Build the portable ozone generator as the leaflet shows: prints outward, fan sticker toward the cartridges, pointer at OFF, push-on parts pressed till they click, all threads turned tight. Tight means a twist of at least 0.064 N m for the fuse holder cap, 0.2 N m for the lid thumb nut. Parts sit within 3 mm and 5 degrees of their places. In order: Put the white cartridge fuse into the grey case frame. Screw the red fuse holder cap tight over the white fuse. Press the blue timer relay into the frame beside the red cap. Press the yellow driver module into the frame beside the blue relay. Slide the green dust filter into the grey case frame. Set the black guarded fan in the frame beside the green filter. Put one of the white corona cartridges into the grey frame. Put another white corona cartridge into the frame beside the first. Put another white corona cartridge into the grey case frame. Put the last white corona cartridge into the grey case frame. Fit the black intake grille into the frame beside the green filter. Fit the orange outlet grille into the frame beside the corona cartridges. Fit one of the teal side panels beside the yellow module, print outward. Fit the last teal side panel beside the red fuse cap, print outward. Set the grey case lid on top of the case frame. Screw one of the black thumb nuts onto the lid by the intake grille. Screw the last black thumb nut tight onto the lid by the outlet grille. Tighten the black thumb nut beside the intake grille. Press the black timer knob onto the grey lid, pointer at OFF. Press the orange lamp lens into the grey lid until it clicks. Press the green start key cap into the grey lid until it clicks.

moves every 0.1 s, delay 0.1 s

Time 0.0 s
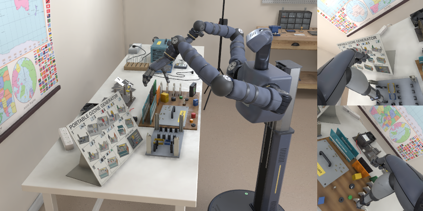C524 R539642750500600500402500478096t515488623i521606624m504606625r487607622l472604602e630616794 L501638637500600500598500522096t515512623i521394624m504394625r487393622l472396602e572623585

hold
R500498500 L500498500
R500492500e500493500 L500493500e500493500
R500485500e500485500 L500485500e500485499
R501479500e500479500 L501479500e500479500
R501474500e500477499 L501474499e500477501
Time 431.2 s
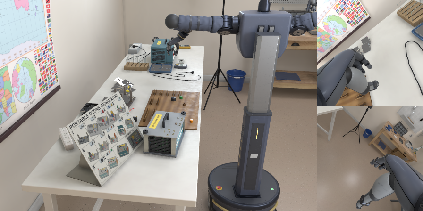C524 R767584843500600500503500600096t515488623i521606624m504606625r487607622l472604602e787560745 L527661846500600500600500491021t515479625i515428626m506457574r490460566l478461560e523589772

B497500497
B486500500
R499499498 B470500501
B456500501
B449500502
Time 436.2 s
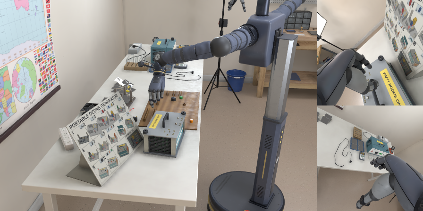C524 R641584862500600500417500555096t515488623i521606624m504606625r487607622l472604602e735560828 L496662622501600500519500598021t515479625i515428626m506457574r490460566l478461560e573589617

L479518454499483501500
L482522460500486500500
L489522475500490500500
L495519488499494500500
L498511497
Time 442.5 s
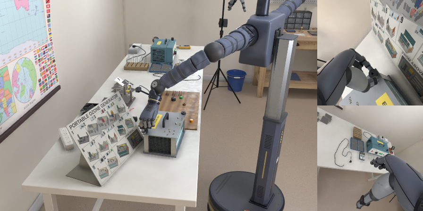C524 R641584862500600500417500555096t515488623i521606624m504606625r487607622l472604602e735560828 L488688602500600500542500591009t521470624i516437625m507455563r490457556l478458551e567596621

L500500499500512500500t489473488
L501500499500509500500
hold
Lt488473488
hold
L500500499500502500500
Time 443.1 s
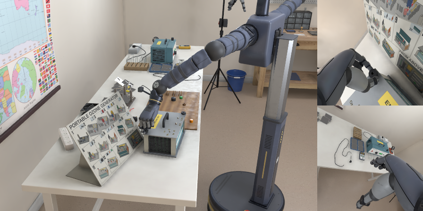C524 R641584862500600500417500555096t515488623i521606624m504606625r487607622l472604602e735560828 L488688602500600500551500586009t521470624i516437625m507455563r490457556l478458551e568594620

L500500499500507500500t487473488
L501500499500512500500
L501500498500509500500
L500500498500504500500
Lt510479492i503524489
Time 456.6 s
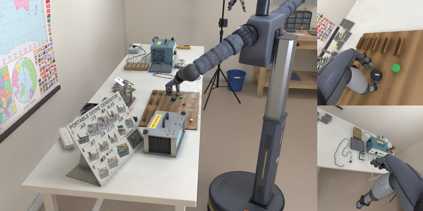C524 R641584862500600500417500555096t515488623i521606624m504606625r487607622l472604602e735560828 L526711760500600500566500425041t515481624i524425625m506425625r490460566l479461559e546635664

L500508500
L501503500
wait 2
Lt500495500i500504500m500504500
Li500505500m500505500
Lt500495500i500505500m500505500
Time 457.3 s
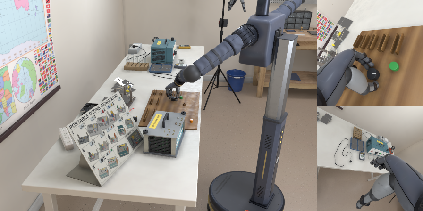C524 R641584862500600500417500555096t515488623i521606624m504606625r487607622l472604602e735560828 L526714760500600500566500425040t515480624i524426625m506426625r490460566l479461559e547637665

Lt500495500i500505500m500505500
Lt500496500i500505500m500505500
Lt500496500i500505500m500505500
Lt500499500i500501500m500501500
Lt500494499i500502499m500501499r500500499
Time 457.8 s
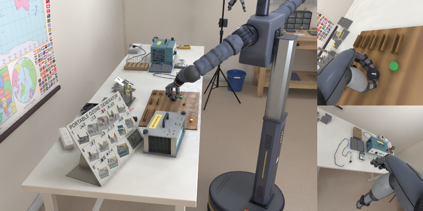C524 R641584862500600500417500555096t515488623i521606624m504606625r487607622l472604602e735560828 L526714760500600500566500425027t515475625i524433626m506433626r490460566l479461559e547637665

Lt501490497i499504498m500503498r500500497l500500498
Lt501487497i499506498m500505498l501500497
L500498499r500500497
L500491499500498500500i499507499r500500497l501499498
L499481498500496500500r500500497l501500498
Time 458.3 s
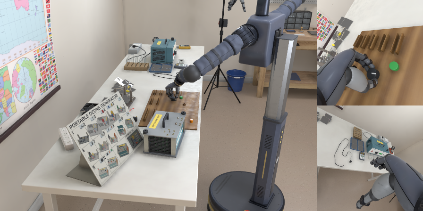C524 R641585862500600500417500555096t515488623i521606624m504606625r487607622l472604602e735560828 L526713759500600500566500425025t515473624i524433625m506433625r490460563l479461556e547637665

L499469491500491500500m500505498r500500497l500500498
L499460483500485500500
L499460475500482500500r500500497l500500498
L498464468500481500500
L497470463500481500500
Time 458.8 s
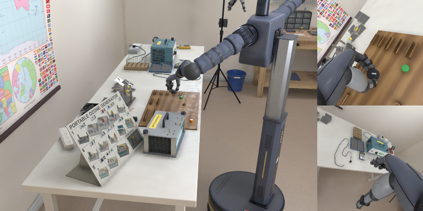C524 R641585862500600500417500555096t515488623i521606624m504606625r487607622l472604602e735560828 L526695751499600500582501443025t515473624i524433626m506433625r490460559l479460553e546632658

L497474461500480500500m500505499r500499498l500499498
L497478461500480500500
L498481461499480500500
L498484462499481500500r499499499l500499499
L497485462500481500500
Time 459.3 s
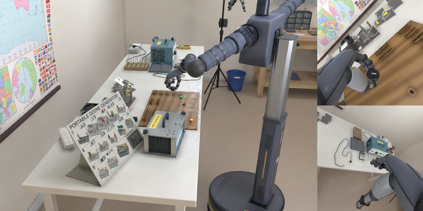C524 R641584862500600500417500555096t515488623i521606624m504606625r487607622l472604602e735560828 L524682730499600500597501476025t515473624i524433626m506433625r490459557l479459551e549623645

L497487462500480500500
L498488462500480500500r500498499
L498489462499481499500
L497490463499481500500
L498491464500481500500
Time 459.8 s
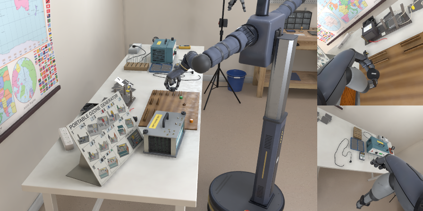C524 R641584862500600500417500555096t515488623i521606624m504606625r487607622l472604602e735560828 L523676710499600500599501512025t515473624i524433626m506433625r490457556l478458551e555614634

L498492463500481500500
L497492463499480500500
L497493464499480500500
L497493463499481500500
L497494463500481500500
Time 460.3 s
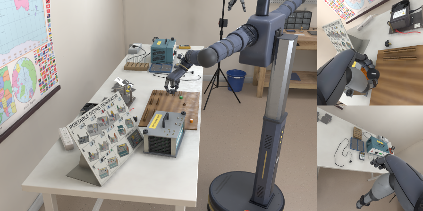C524 R641584862500600500417500555096t515488623i521606624m504606625r487607622l472604602e735560828 L522672690498600499588502547025t515473624i524433626m506433625r490457556l478458551e560604626

L498494463500481500500
L498495463499480500500
L497495463499480500500
L497496462500481500500
L497496462500481500500
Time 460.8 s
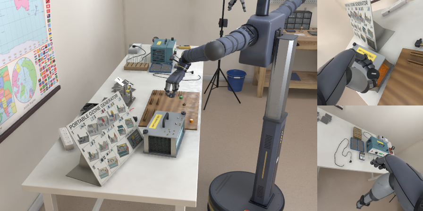C524 R641584862500600500417500555096t515488623i521606624m504606625r487607622l472604602e735560828 L521669670498600499566502575025t515473624i524433626m506433625r490457556l478458551e567594621

L498497461499481500500
L497497461499481500500
L497498461500480500500
L497498460500480500500e511492495
L497499459499481500500
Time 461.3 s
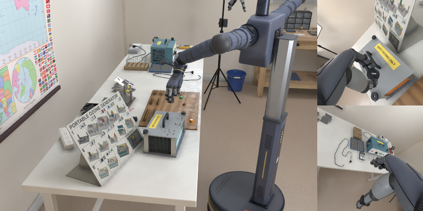C524 R641584862500600500417500555096t515488623i521606624m504606625r487607622l472604602e735560828 L519667649499600498534502594025t515473624i524433626m506433625r490457556l478458551e573585618

L497500458499481500500
L497501457499481499500
L497502455500481500500
L497504454500481500500
L497507452499480500500
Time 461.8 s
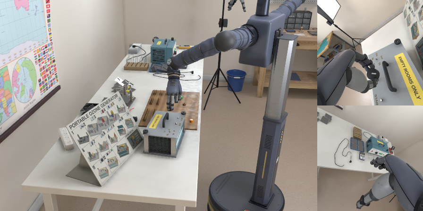C524 R641584862500600500417500555096t515488623i521606624m504606625r487607622l472604602e735560828 L518668626500600497499503600025t515473624i524433626m506433625r490457556l478458551e577582616

L497511452499481500500
L496520459499483500500
L497528468499485500500
L498528482
L500522494500497500500
